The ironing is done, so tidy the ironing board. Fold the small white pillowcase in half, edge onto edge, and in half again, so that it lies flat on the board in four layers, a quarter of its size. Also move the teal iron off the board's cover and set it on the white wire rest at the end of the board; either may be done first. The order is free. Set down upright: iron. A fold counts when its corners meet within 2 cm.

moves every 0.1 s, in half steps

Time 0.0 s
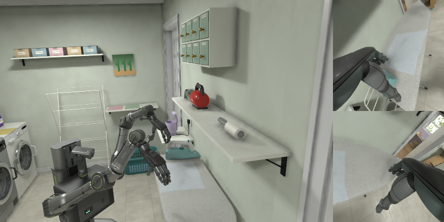C515 R483658521500600500581500442114t518487647i525624648m505625649r485625645l467623622e404666531 L481658652500600500419500558114t518513647i525376648m505376649r485375645l467377622e405642720

R496498499 L496498499
hold
Li501500500r500512501l500503502
Li502500500m501500500r500549492l502526508
Li503500500m502500500r502570465l507563495
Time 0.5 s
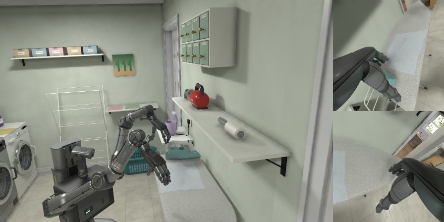C515 R483658521500600500581500442114t518487647i525624648m505625649r485625645l467623622e404666531 L481658652500600500419500558114t518513647i526376649m505376649r485394645l467385626e405642720

Lm503500500r503559437l509572461
Lm502500500r503528448l506546446
Lr501506474l502513457
Ll499498481
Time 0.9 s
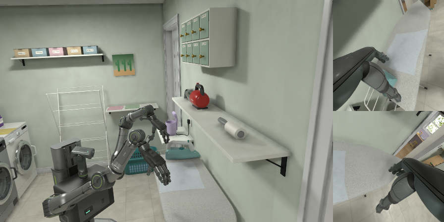C515 R483658521500600500581500442114t518487647i525624648m505625649r485625645l467623622e404666531 L481658652500600500419500558114t518513647i528376648m508376649r488453584l475455578e405642720

Lr500500497l500498494
R496496499 L498496500r500500497l500499497
R496490499e502492502 L498490500e504492499
R496482499e502484500 L498480500r500500498e504482499
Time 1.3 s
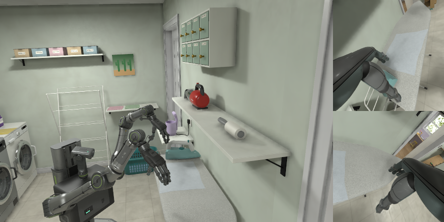C515 R483658521500600500581500442114t518487647i525624648m505625649r485625645l467623622e404665532 L481658652500600500419500558114t518513647i528376648m508376649r488453581l474453572e405642720

R496470501e502474500 L496468499r500499498e504470499
R496460499e502462500 L496458499e504460501
R496450501e502450502 L496448499e504450501
R496438499e497438505 L496438501e503442496
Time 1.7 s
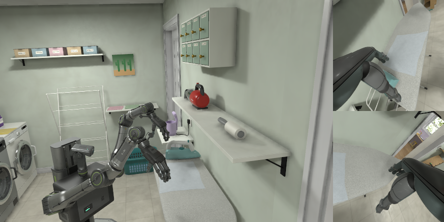C515 R483652521500600500581500442114t518487647i525624648m505625649r485625645l467623622e404660531 L481652652500600500419500558114t518513647i528376648m508376649r488452579l474453571e405636720

R496430499e492424511 L498430500e500436492
R496426499e489418514 L498426500e500434490
R496432499e494426511 L496430499e502436492
R496436501e497434505 L496436499e503440496
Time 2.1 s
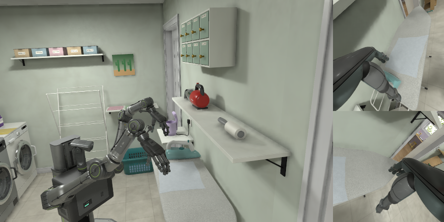C515 R483642521500600500581500442114t518487647i525624648m505625649r485625645l467623622e403648533 L481642652500600500419500558114t518513647i528376648m508376649r488452579l474453571e405626719

R496440499e500440502 L496438499e504442499
R498440500e499440504 L498438500e504442499
R496438499e499438504 L496438499e502440498
R496440499e502442502 L496440499e504442499
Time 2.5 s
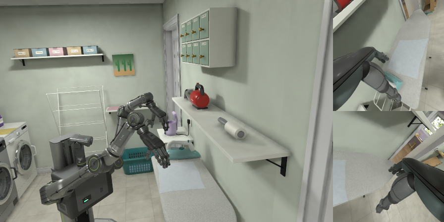C515 R483632521500600500581500442114t518487647i525624648m505625649r485625645l467623622e403639533 L481632652500600500419500558114t518513647i528376648m508376649r488452579l474453571e405617719

R496438501e499440504 L496438499e502440498
R496440499e502444500 L498440500e504442499
R496438499e500438502 L498438500e504440499
R496436499e499436504 L496436499e504438499
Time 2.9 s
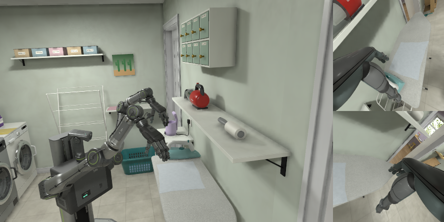C515 R483623521500600500581500442114t518487647i525624648m505625649r485625645l467623622e403630533 L481623652500600500419500558114t518513647i528376648m508376649r488452579l474453571e405608719

R496436499e499434504 L496434499e503438496
R496438501e500438502 L496436499e502438498
R494438501e500440502 L496436499e504440499
R496442499e502444500 L496440499e504442501
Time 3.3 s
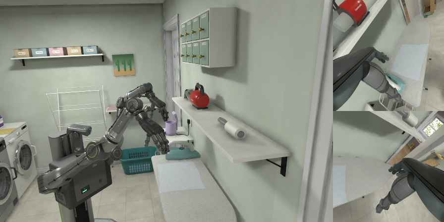C515 R483615521500600500581500442114t518487647i525624648m505625649r485625645l467623622e403620533 L481615652500600500419500558114t518513647i528376648m508376649r488452579l474453571e404598719

R496440499e502442502 L496440499e504442499
R496440499e500440502 L496440499e504442499
R494438501e500440502 L496438499e504440499
R494436501e499436504 L496436499e505440497
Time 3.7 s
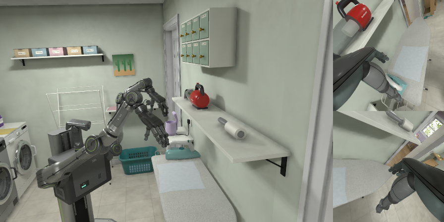C515 R483606521500600500581500442114t518487647i525624648m505625649r485625645l467623622e403611533 L481606652500600500419500558114t518513647i528376648m508376649r488452579l474453571e405589719

R494440499e502440502 L496438499e504440499
R496440499e500440502 L496438499e504440499
R496440499e500440502 L496438499e504440499
R496438499e499436504 L498436500e504440499
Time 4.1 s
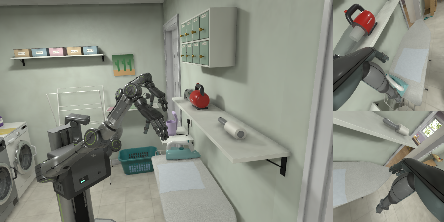C515 R483595521500600500581500442114t518487647i525624648m505625649r485625645l467623622e403602533 L481595652500600500419500558114t518513647i528376648m508376649r488452579l474453571e404580719

R496438499e500438502 L496438501e504440499
R494440501e502444500 L496440501e506442501
R494446499e507454495 L496446499e507446505
R494456499e510464492 L496454499e509452506
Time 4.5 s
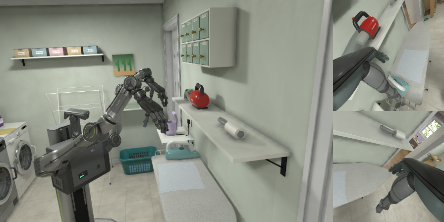C515 R483586521500600500581500442114t518487647i525624648m505625649r485625645l467623622e403593532 L481586653500600500419500558114t518513647i528376648m508376649r488452579l474453571e405571719

R496466499e507472495 L496466499e507462505
R496478499e504480499 L496476499
Re502488502
hold
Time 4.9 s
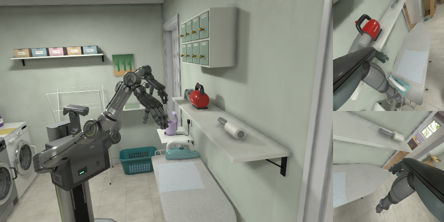C515 R484582521500600500581500442114t518487647i525624648m505625649r485625645l467623622e404590531 L481582652500600500419500558114t518513647i528376648m508376649r488452579l474453571e405566720

hold
hold
hold
R494494499 L496494499
R494488499e497486504 L496488499e503490496
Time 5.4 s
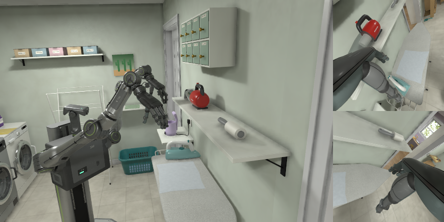C515 R483582521500600500581500442114t518487647i525624648m505625649r485625645l467623622e404590531 L481582652500600500419500558114t518513647i528376648m508376649r488452579l474453571e405566720

R494478501e499476504 L496476499e505480497
R496466501e499466504 L496466499e504468499
R496454501e502456502 L496454499e504456499
R496446499e499446504 L496446499e504446499
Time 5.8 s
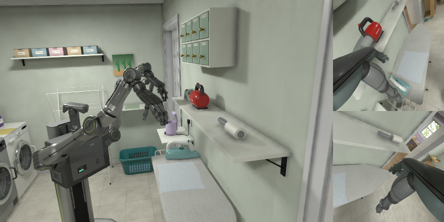C515 R483576522500600500581500442114t518487647i525624648m505625649r485625645l467623622e404585531 L481576652500600500419500558114t518513647i528376648m508376649r488452579l474453571e405562720

R496436499e496432507 L496434501e503438495
R494428499e489418514 L496426501e500434490
R494426499e489416516 L496426499e500434488
R494432499e492426511 L496432499e502436492
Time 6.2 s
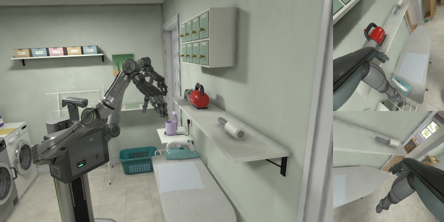C515 R483566521500600500581500442114t518487647i525624648m505625649r485625645l467623622e403574532 L481566653500600500419500558114t518513647i528376648m508376649r488452579l474453571e405552719

R494436501e497436505 L496436499e503438496
R496440499e502440502 L496438499e504440499
R496440499e502440502 L496438499e504440499
R496438499e499438504 L496438499e504440499
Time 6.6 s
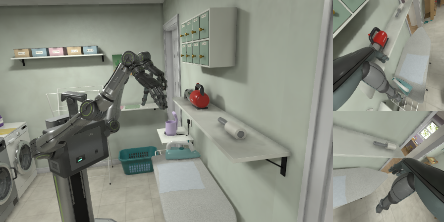C515 R484556521500600500581500442114t518487647i525624648m505625649r485625645l467623622e403564533 L481556652500600500419500558114t518513647i528376648m508376649r488452579l474453571e404542719

R494436501e499436504 L496436499e505438497
R494434501e497434505 L496434499e503438496
R494438501e500438502 L496436499e505438497
R494438499e499436504 L496436499e505438497
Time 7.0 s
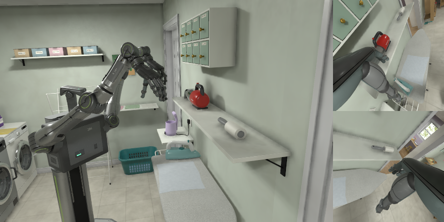C515 R483548522500600500581500442114t518487647i525624648m505625649r485625645l467623622e403555533 L481548652500600500419500558114t518513647i528376648m508376649r488452579l474453571e404533719

R494442499e502442500 L496440499e504440499
R494440499e499438504 L496438499e505440497
R494440499e499440504 L494440499e504442499
R494438499e497436505 L494438499e503440496
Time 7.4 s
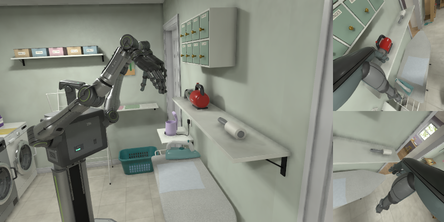C515 R484539521500600500581500442114t518487647i525624648m505625649r485625645l467623622e403546533 L481539652500600500419500558114t518513647i528376648m508376649r488452579l474453571e405524719

R494440501e500440502 L494440499e504442499
R494440501e500440502 L496438499e504440499
R494438499e499436506 L496436499e505438497
R494438499e499436506 L496436499e505438497
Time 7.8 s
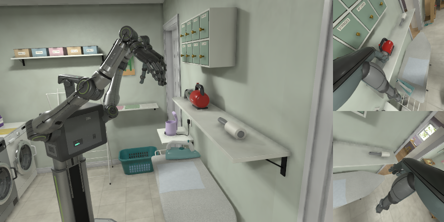C515 R484528521500600500581500442114t518487647i525624648m505625649r485625645l467623622e403537533 L481528652500600500419500558114t518513647i528376648m508376649r488452579l474453571e404514719

R494440499e499438504 L496438499e504440499
R494440499e499440504 L494438501e504440499
R494442499e502440502 L494440501e504442499
R494440501e499438504 L496438499e505440497
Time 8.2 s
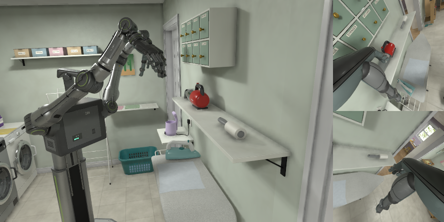C515 R484519521500600500581500442114t518487647i525624648m505625649r485625645l467623622e403527533 L481519652500600500419500558114t518513647i528376648m508376649r488452579l474453571e404505719

R494438501e499436506 L496438499e505440497
R494438501e499436504 L496438499e505438497
R494442499e502444500 L496442499e506442501
R494450499e509456494 L494448499e509446506
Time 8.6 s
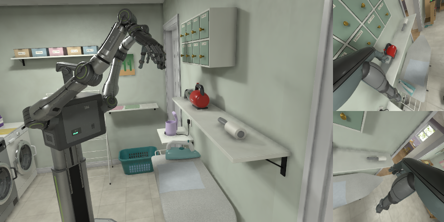C515 R484511521500600500581500442114t518487647i525624648m505625649r485625645l467623622e403518533 L481511652500600500419500558114t518513647i528376648m508376649r488452579l474453571e404496719

R494460499e510468492 L494458499e509454506
R494472499e507476495 L496470499e507466504
R494484499 L496482499
hold
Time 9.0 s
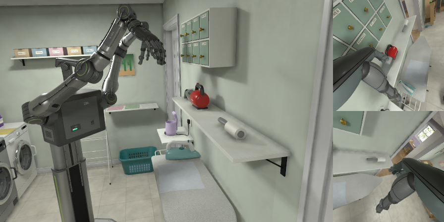C515 R484506521500600500581500442114t518487647i525624648m505625649r485625645l467623622e404514531 L481506652500600500419500558114t518513647i528376648m508376649r488452579l474453571e405490720

R494494501
hold
hold
hold
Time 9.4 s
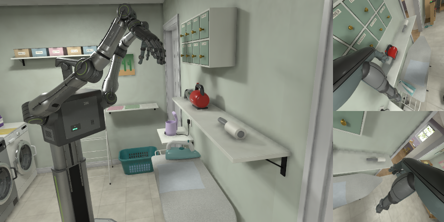C515 R484506522500600500581500442114t518487647i525624648m505625649r485625645l467623622e404514531 L481506652500600500419500558114t518513647i528376648m508376649r488452579l474453571e405490720

hold
R494496499 L496494499
R494484499e499484504 L496482499e505484497
R494466499e500466502 L496464499e504466499
R494446501e499446504 L494446501e505448497
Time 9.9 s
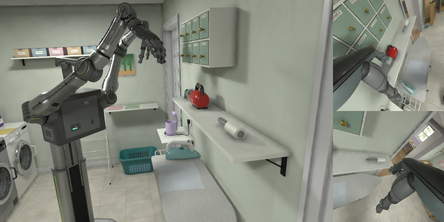C515 R484505521500600500581500442114t518487647i525624648m505625649r485625645l467623622e404512531 L481505652500600500419500558114t518513647i528376648m508376649r488452579l474453571e405488720

R492434500e494428509 L494434501e503438495
R492430500e491420515 L494428501e502434490
R494434499e494426511 L494432499e502436492
R494448499e505450497 L494446499e508444502
